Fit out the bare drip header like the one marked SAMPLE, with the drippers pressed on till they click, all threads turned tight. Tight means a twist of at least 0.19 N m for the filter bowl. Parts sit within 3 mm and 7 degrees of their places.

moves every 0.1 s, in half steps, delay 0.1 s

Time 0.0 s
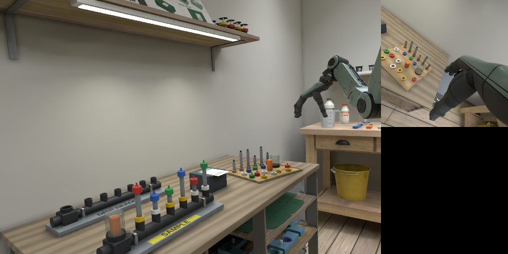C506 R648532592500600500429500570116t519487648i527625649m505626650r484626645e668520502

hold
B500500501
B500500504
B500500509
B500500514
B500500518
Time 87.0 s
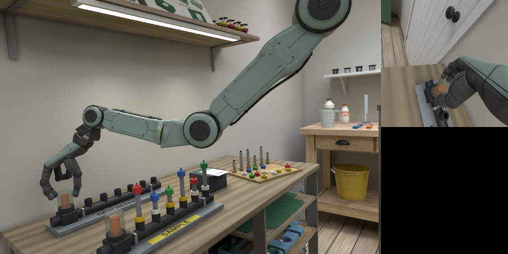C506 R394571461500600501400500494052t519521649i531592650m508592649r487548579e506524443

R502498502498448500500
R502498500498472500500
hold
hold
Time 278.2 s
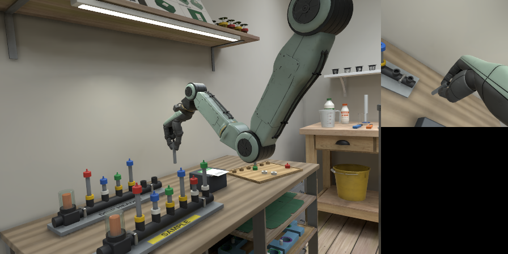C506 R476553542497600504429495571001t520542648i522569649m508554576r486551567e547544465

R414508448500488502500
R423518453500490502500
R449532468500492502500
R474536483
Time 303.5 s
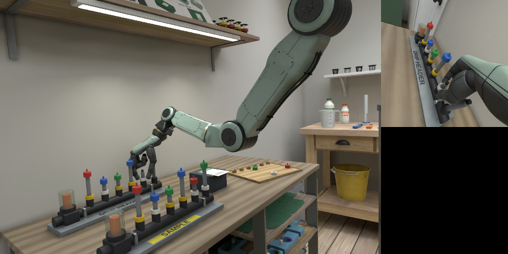C506 R447576519497600491401497490012t519536649i521580650m508554576r486552567e535535470

R506420503m500498508r500497507
R513406506500502500500i500500499m500498509r500497508
R538414517500506498500i500499500m500500507r500499507
R565436526500510498500m499500505r500500505
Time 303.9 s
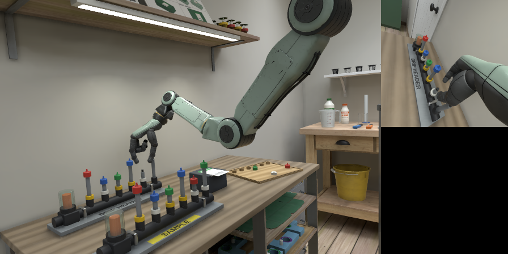C506 R449558520497600492400496492018t519531649i520583650m508552584r486549575e534533472

R585466534500512500500r500500503
R594494539500514500500i500499500m500500503r500500502
R598510542498514498500
R598514542498514498500
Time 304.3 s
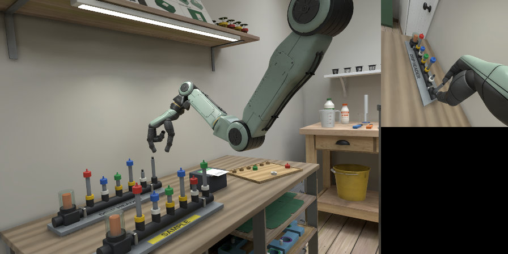C506 R468552528496600493400496502018t519531649i520583650m508552589r486549579e542536474

R598514540500514498500
R598514540502514498500
R598514540502514498500
R596514539500514498500
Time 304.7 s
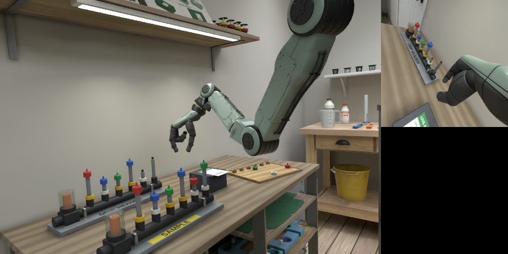C506 R490555537495600494401496513018t519531649i520582650m508552590r486549579e554540474

R594514539500514498500
R596512541502514496500
R596512539502514496500
R596512539500516498500
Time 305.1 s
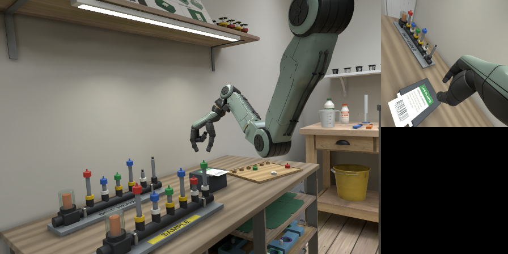C506 R511558546496600496403497523018t519531649i520582650m508552590r486549579e564543474

R596512539500514498500
R596512539502514498500
R596512539502514498500
R596512539502514498500
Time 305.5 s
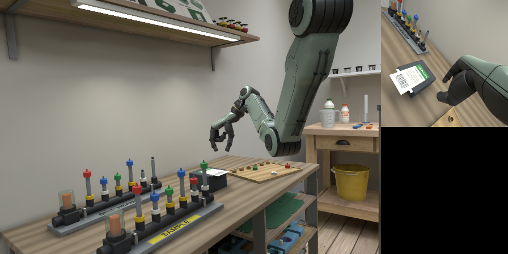C506 R533560555496600497406497534018t519531649i520582650m508552590r486549579e573543475

R594512539502514498500
R594514539502516498500
R594512539502514498500
R596510539502514498500
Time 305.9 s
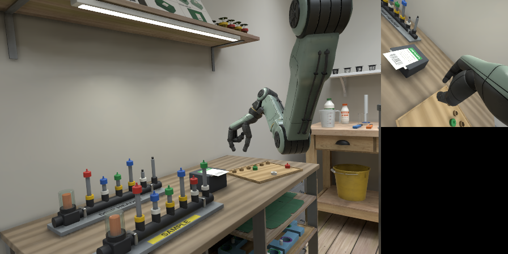C506 R554563564496600498411497545018t519531649i520582650m508552590r486549579e581542478

R596512539502514498500
R596514539502514498500
R596512539502516498500
R596512539502516498500
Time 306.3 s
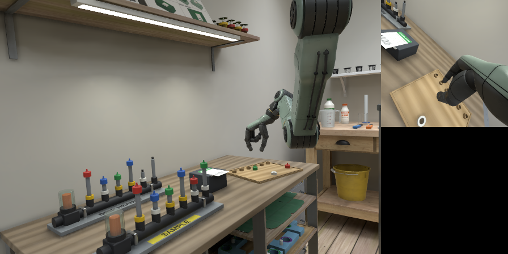C506 R576566573496600500416497554018t519531649i520582650m508552590r486549579e590539481

R594510539502514498500
R594510539502514498500
R594514539502514498500
R592518539502514498500
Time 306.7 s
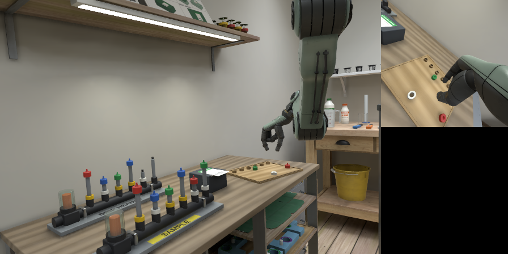C506 R598569582496600501423496563018t519531649i520582650m508552590r486549579e600533486

R586532536502514496500
R575548531502512496500
R544558519502508498500
R515556508
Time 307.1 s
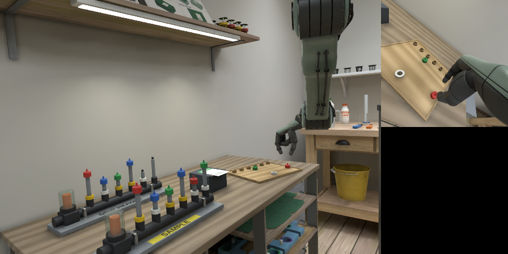C506 R616578590497600501429497570018t519531649i520582650m508552590r486549579e609525492

R502534500
R498510500
hold
hold
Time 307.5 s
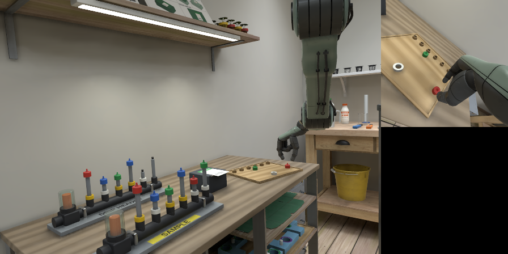C506 R617584590497600502429497571018t519531649i520582650m508552590r486549579e610524492

hold
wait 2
R498500498
hold
hold
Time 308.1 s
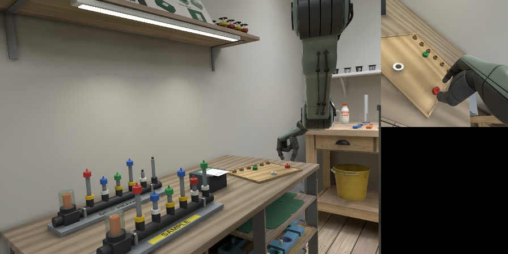C506 R616584590498600502429497571018t519531649i520582650m508552590r486549579e609525492

hold
R500518500
R498536502
R498540502
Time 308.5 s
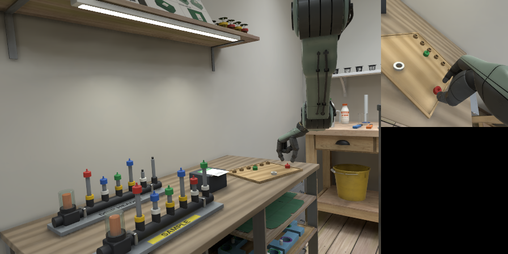C506 R616587590497600502429497571018t519531649i520582650m508552590r486549579e609525492

R500530500
R500516498
hold
hold
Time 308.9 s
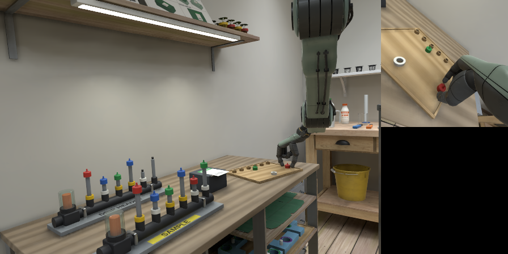C506 R616592590497600502429497571018t519531649i520582650m508552590r486549579e610524493

R500500500t500501500i500497500
R500502500t500505500i500494500
Ri501494500
Rt500504500i501494500
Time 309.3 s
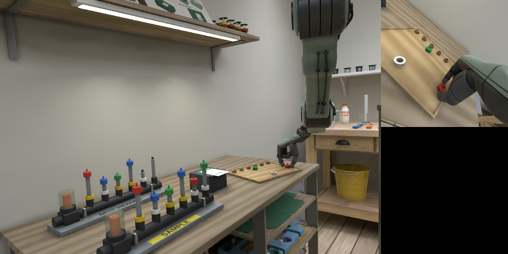C506 R616592590498600502429497571013t519534649i520578650m508552590r486549579e610524493

Rt500504500i501494500
Rt500502499i500496499
R500500500t501507498i501493497m500500497r500500498
R500496500t502512497i502489496m500499496r500500496
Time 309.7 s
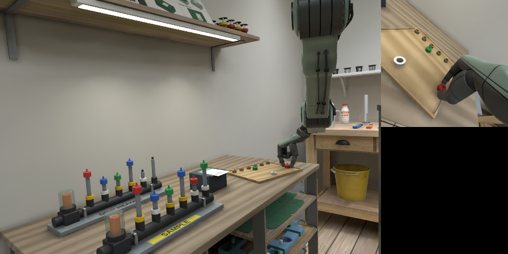C506 R616592590498600502429497571010t519535649i521575650m508552590r486549579e610524493

R500470500t502513497i502489497
R498444498t501513497m500500496r500500497
R487424494m500500496r500500497
R473414489500498500500i502488497m500500496r500500497
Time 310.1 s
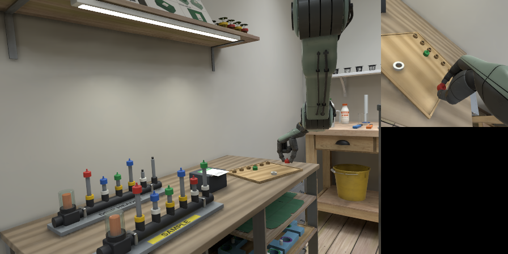C506 R616584590498600502429497571008t520536648i521575650m508552584r486549575e609525492

R450424480m500500496r500501497
R427444469i501488496m500500496r500501497
R412464463
R402480460498498502500m500501497r500501497
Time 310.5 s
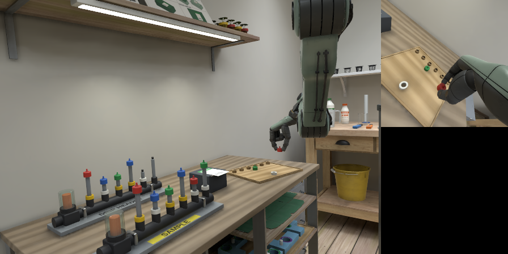C506 R603569585498600503429496570008t519536649i521574650m508552579r486550571e603531487

R398488458
R398490458500498502500
R398490458m500501499r500501499
R398490458498496502500
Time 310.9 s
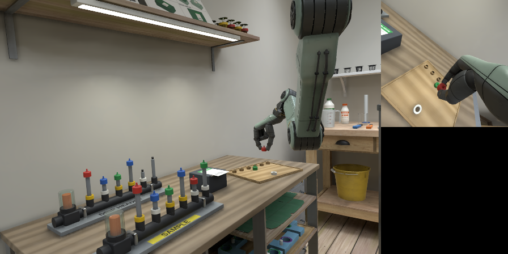C506 R581566576498600503428496569009t519536649i521574650m508553577r486551568e593540479

R398488458
R400488458
R400488458500498500500
R400490458
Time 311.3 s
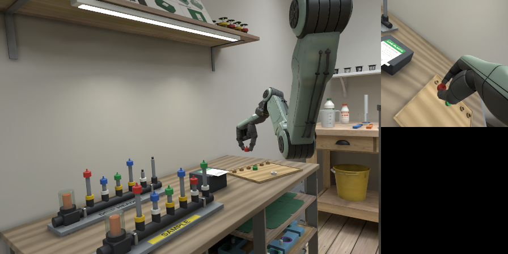C506 R559563566498600503427497568009t519536649i521574650m508554576r486551568e583546472

R400490458
R400488458500498502500
R400488458
R400488458500498502500
